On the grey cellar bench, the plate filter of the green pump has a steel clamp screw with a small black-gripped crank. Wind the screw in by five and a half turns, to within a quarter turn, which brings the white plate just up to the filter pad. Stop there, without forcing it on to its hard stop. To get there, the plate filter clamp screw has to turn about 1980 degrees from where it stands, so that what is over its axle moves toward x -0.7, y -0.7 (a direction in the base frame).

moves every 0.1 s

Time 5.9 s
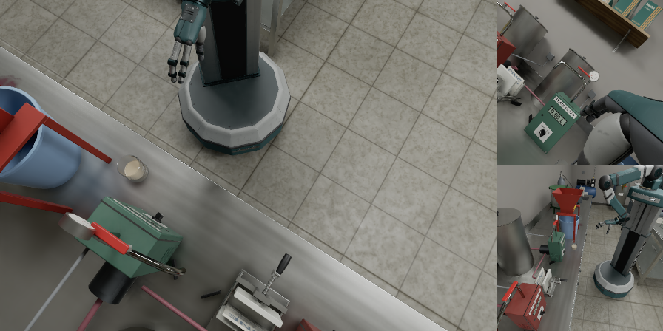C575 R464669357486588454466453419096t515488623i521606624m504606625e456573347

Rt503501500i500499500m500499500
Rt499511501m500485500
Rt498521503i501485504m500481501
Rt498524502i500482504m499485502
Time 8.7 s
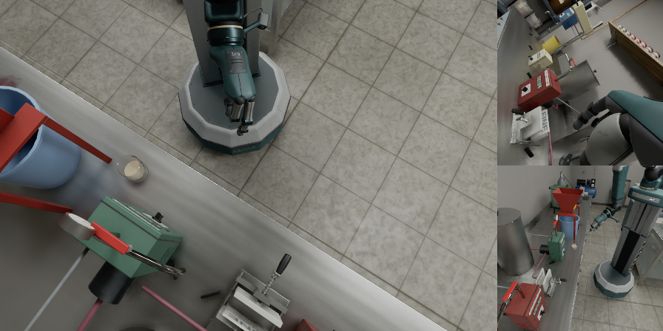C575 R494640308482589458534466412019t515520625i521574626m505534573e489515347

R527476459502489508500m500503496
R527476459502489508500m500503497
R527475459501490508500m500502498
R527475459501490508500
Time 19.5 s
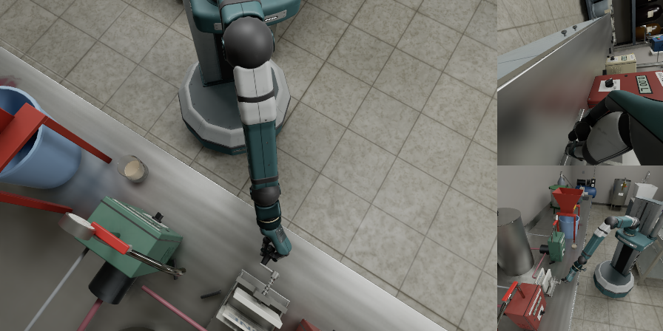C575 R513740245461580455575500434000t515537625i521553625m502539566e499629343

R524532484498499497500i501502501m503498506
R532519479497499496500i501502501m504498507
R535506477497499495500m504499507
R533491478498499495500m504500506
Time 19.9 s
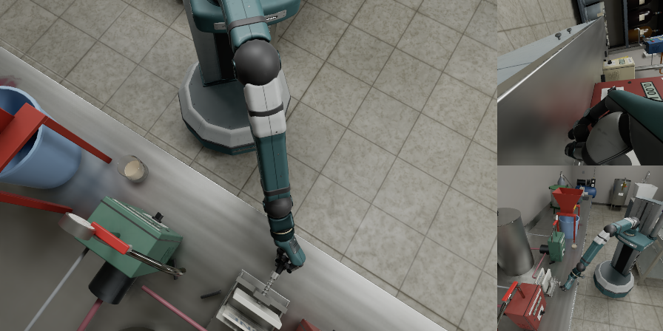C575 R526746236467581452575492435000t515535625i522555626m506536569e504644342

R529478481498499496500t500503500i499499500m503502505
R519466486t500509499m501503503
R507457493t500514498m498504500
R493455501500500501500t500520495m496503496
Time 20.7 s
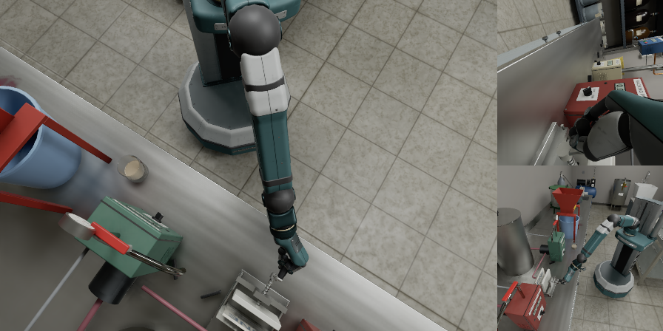C575 R521724239464581453575496435000t515548621i522560626m505538568e502624345

R465514520503501505500t495495499m500499501
R474532515503501504500t496486502m501499502
R484544508t498479505m501499504
R498546499t504495504m500501502
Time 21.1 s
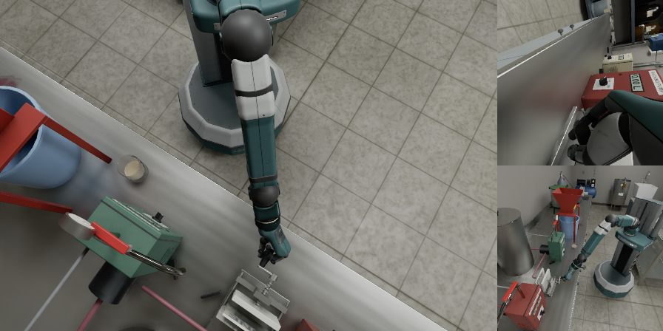C575 R512737244460580455575500434000t511532624i521554625m506536569e498626344

R510543491500500499500
R522533484499499497500t503507500m499503500
R531522479498499496500
R535507477497499495500t500502499
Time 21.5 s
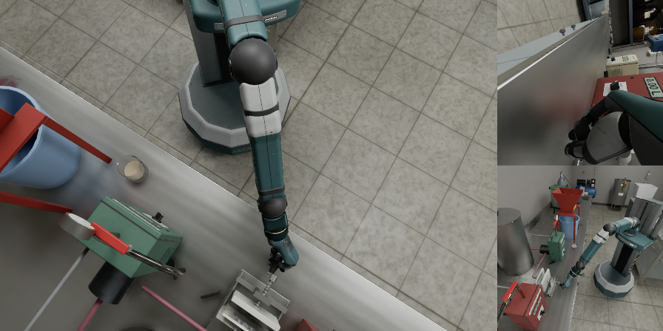C575 R521747237464581453575496434000t515536625i521554625m505539566e502642341

R535493478497499495500t500502499m500500504
R530478481498499496500t500505498m500499506
R521465486498499498500t499511496m501498506
R508457493t499515495m501498506
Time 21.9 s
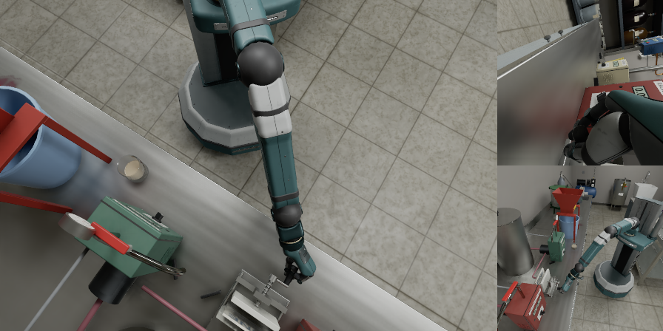C575 R531738230468581451576490435000t516535625i521554624m505537571e506646342

R496455501500500501500t498518494m502498503
R483459509501501502500t498517494m501499498
R473467515502501504500t497515495m500501494
R465482519502501505500t496510497m499501493
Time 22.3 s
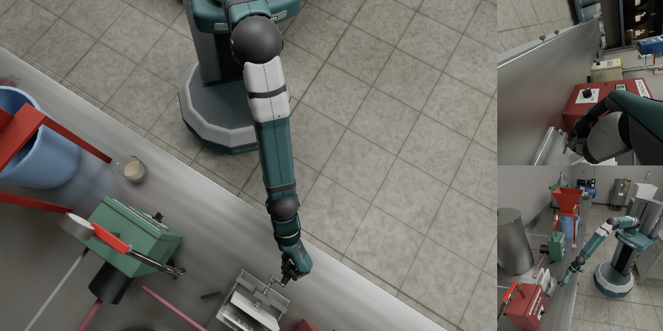C575 R524725235465581453576495435000t515545622i522558626m506536569e503629344

R462497521503501505500t495503499m499502496
R466513520503501505500t496494502m499501500
R472529517503501504500t498486504m499501503
R483541509t501480504i500495498m499501506
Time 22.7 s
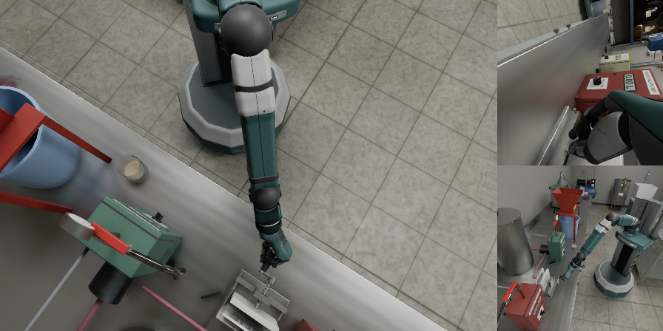C575 R511731242460580455575501434000t512538625i521555625m505538567e498624345

R496545500t505482503i500497498m500501507
R510543492500500499500t504498500m500500507
R521536485499499497500t502508498m501499504
R529523480498499496500t500511498m501499501
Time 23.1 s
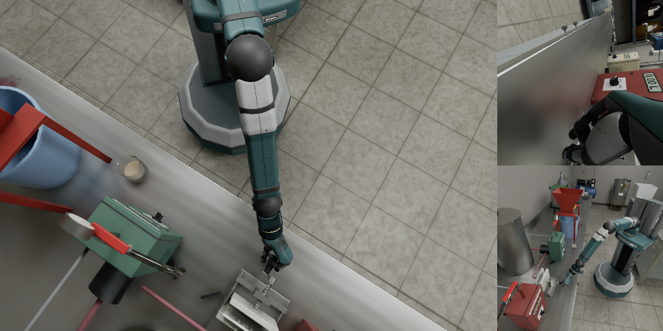C575 R516746238462580455575498434000t516533625i522555624m505537571e500639341

R534510478497499495500m502499497
R535496478498499495500m502501496
R531483480498499496500t500504499m501502496
R520472487t499509498m499502499
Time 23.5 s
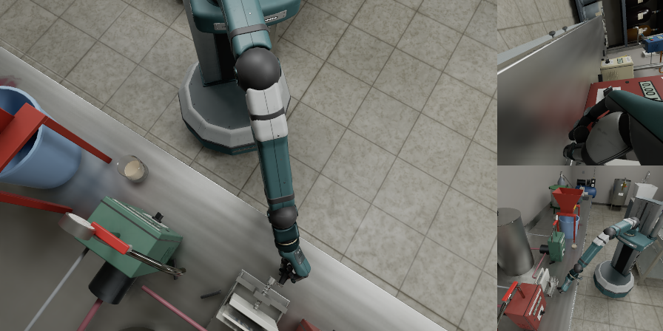C575 R529743230467581452575492435000t516533625i521553623m507538565e504650341

R508469494t498514497m498502502
R502477498t498517495m498501504
Rt498516495m499499503
hold
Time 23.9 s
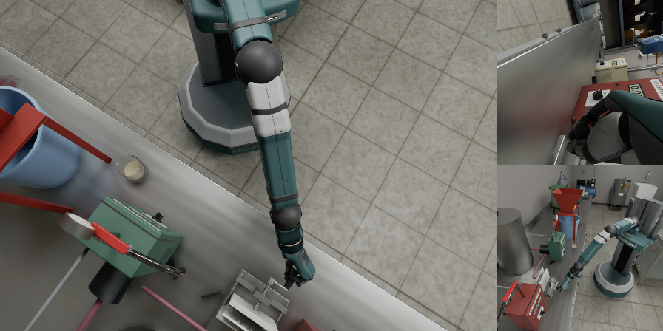C575 R529737229467581452575492435000t514541624i521553623m505538568e505645342

Rt499509496m501498501
R501494498t500507497m501498501
R499482499t500504497m502498500
R496469501500500501500t501502498
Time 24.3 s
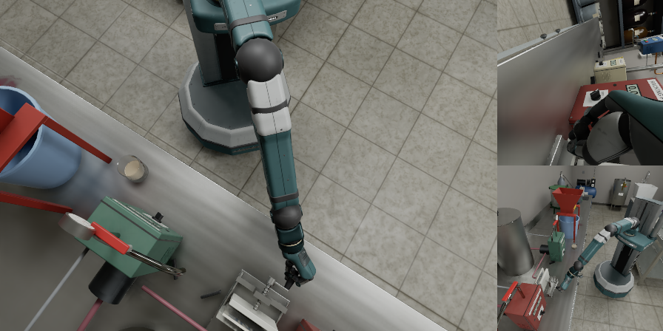C575 R529733229467581452575492435000t515540623i521553623m506536569e505643342

R486464507501500502500t501500499m500500499
R475469514502501504500t500500501m499501500
R466481520503501505500
R462498523503501505500t499499502m499501500
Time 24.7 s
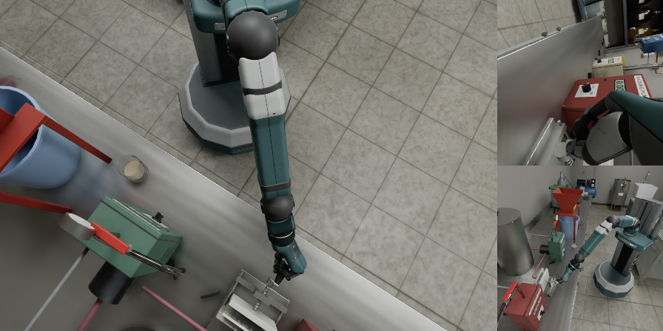C575 R519724236463580454575497434000t516539624i522557624m506537569e501627344

R466518520503501505500
R471531515503501504500i500496498
R484541508m500501501
R496545500t500500499i500498499m500501502
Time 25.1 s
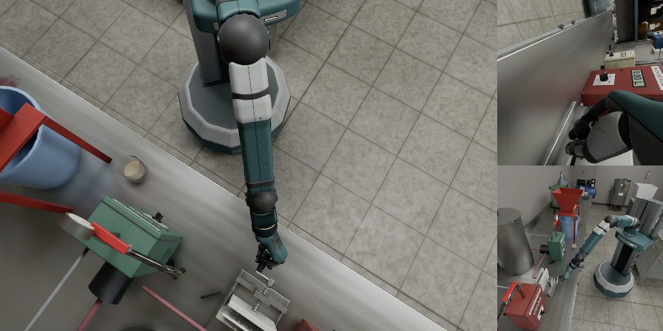C575 R509736241459580457575502433000t515538625i522553623m505537568e497628343

R511542492499500499500m500501503
R522534485498499497500
R530522480497499496500m501501503
R535510477497499495500
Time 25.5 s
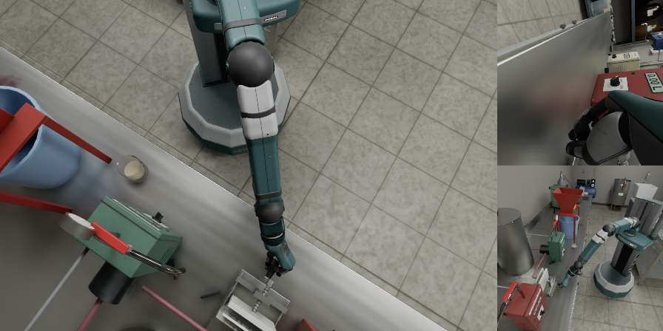C575 R518747234463580454575497434000t515538624i522552623m506538568e500645341

R535495478498499495500m501500503
R531481480498499496500m500500504
R522468485t500506499m499499504
R511458491t499511498
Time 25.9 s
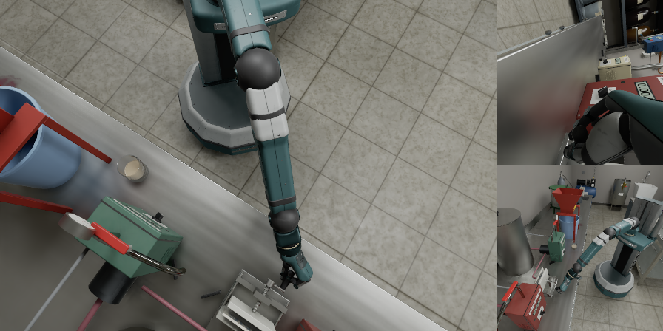C575 R529739227467581452576493435000t516534625i522552622m506537571e504650341

R497455500t499516497m499499500
R486457507501500502500t498518496m500500498
R474467514502501504500t498517494m500500497
R466478519502501504500t498512495
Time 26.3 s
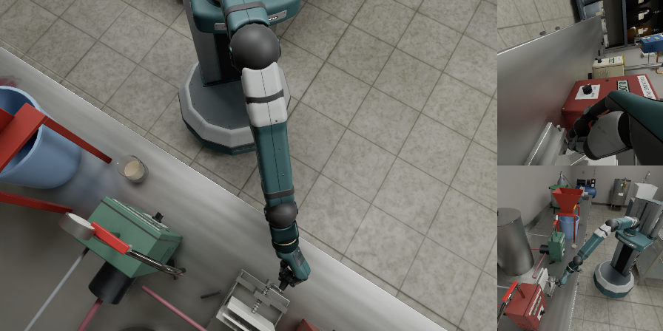C575 R522725231464581453575496434000t515546623i522557624m505537570e502633343

R463495521502501505500t498505496
R465512520503501505500t499496498m500501499
R472529517503501504500t500489500
R481542511503500503500t501483502m501502502
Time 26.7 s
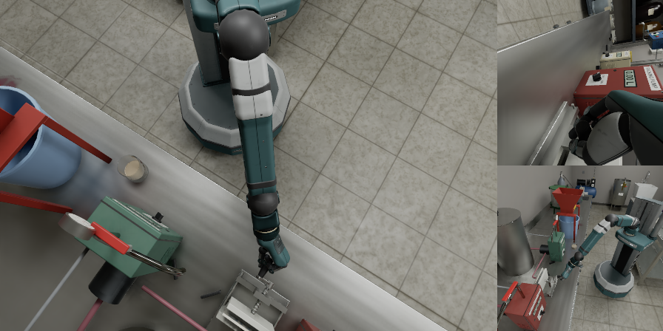C575 R509731239459580456575502434000t514540622i522553623m505537567e497626344

R495546501501500501500t502494504m500500502
R507544493500500499500t501499503m500500503
R520535486499500497500t500504501m500499503
R529524481498499496500m500499504
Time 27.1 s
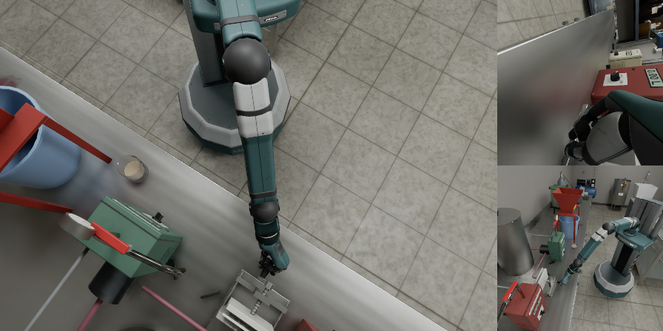C575 R514746235460580456575500434000t515536625i522553623m506537568e499641341

R534511478497499496500
R535498477497499495500t500501500
R531483479498499496500t500503500m500501504
R524469484498499497500t500508498m500503503
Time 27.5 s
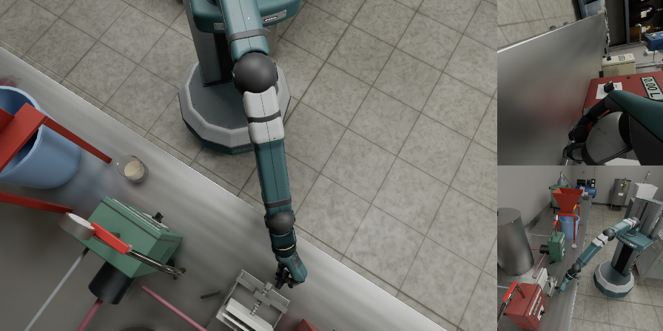C575 R526743226465581453575494434000t516532626i522552622m505536570e503654341

R512459491t499514496m500504502
R499455498500500500500t499519494m500504500
R486457507501500502500t498520492m500501498
R475464513502500504500t498518493m500498498
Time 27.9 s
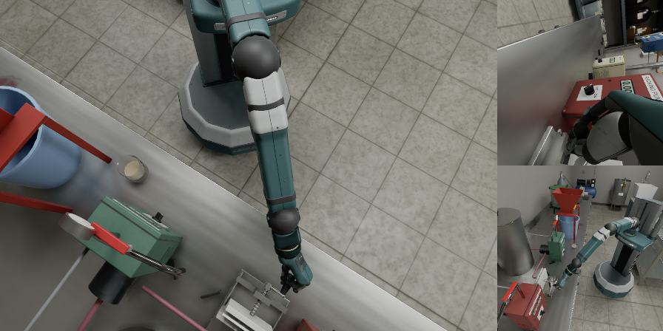C575 R524728228465581453575495435000t515543623i522555623m505540570e503641342

R467477518502501505500t497514494
R463490521503501505500t497506497
R464508521503501505500t497497501m500499499
R469525518503501504500t499487504m500499500
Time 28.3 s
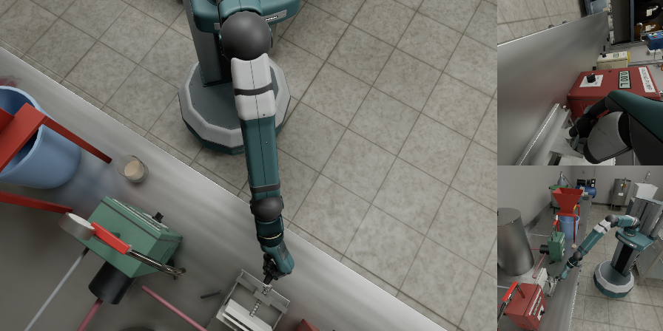C575 R511726236459580455575502434000t513545622i522557624m505537567e498627344

R479540512t501479506m500499502
R491546503
R506544494t502501500m500501503
R517537487499499498500m500502503
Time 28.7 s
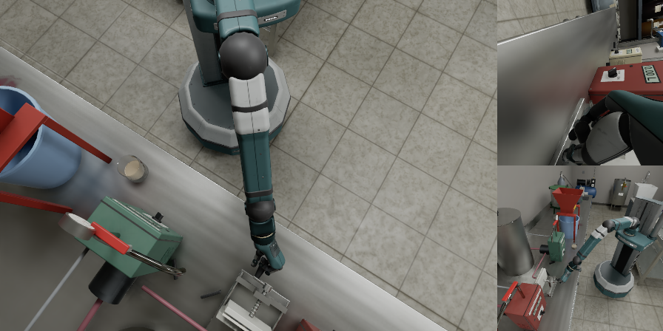C575 R509743236458580457575503434000t515532626i522553623m505537568e497638341

R524523484498499497500m500503503
R524510485498499497500
R515504490
R507502496499500499500t500502499
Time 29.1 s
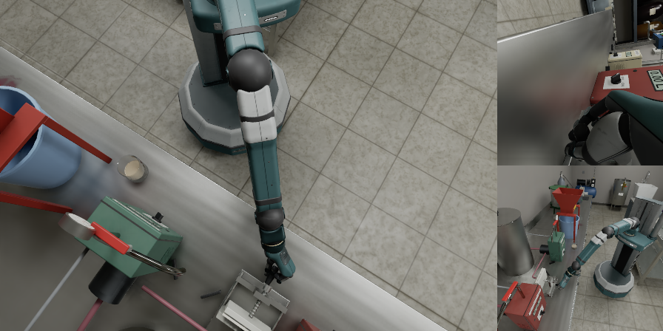C575 R517747230461580455575499434000t515536625i522552622m505539569e500650340

Rt500504498m501499501
Rt500506498m501497501
Rt500508498m501496500
Rt499496499i499509503m500496499
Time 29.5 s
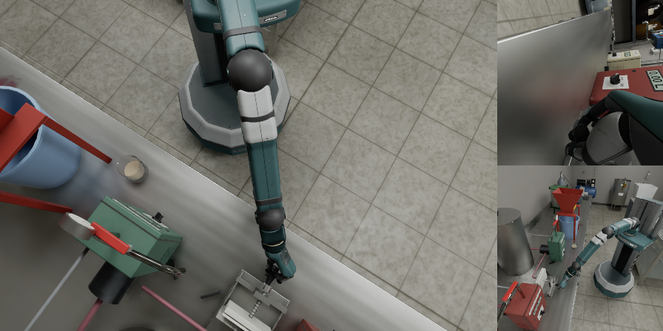C575 R517747230461580455575499434000t515537624i522552623m506536569e500650340

Rt501482500i499512502m499497498
Rt506467502i499516504
Rt506469502i499518503m498502499
Rt502479501i499519502m499505501
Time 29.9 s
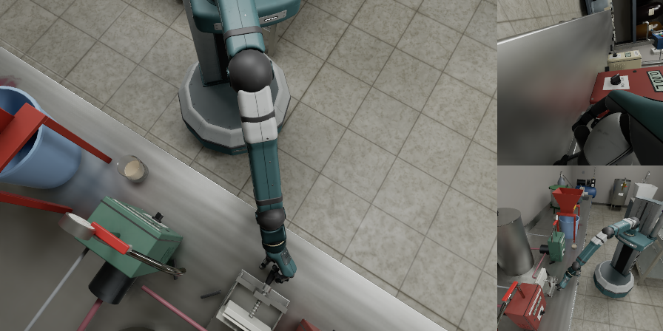C575 R517747230461580455575499434033t520506626i520572627m505535567e500650341

Rt497484498i500519500m500507502
Rt495485497i500519499m501507504
Rm502504504
Ri500508499m502500505
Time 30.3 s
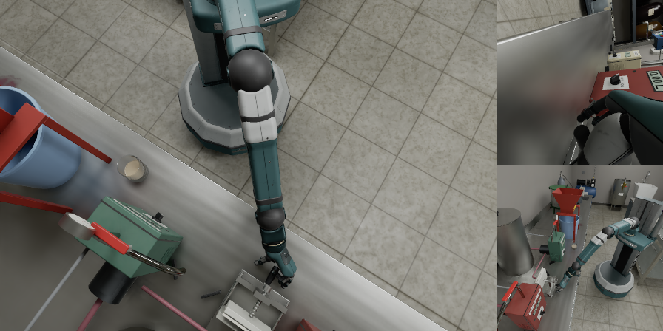C575 R517747230461580454575499434063t516490624i520593627m506542569e500650341

Ri500506499m502496502
Rm501493499
Rm500492497
Ri501503500m497493497
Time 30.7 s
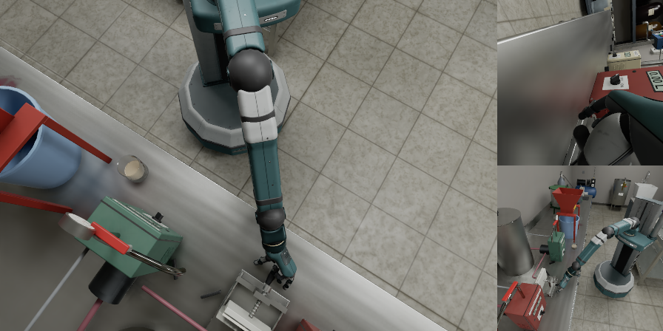C575 R517747230461580454575499434063t515489623i520598626m507535568e500650341

R500500501m496495496
R503495503i500503500m495500498
R506487506500499500500i500504499m498505500
R508479510500498500500i500504499m501505502
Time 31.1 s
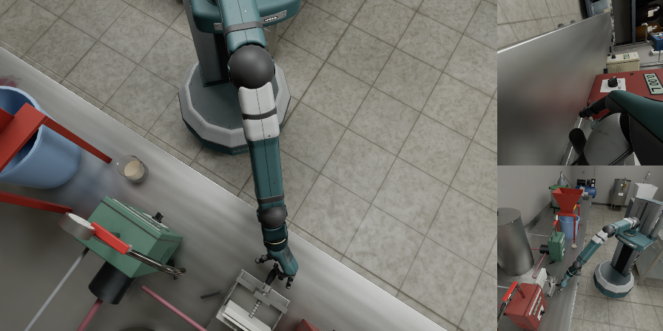C575 R518745232462580454576499435064t515489623i521602625m502534566e501647341

R510473512500498500500m503504502
R511467514500498500500m503501502
R511464514500498500500
R510462514501498500500
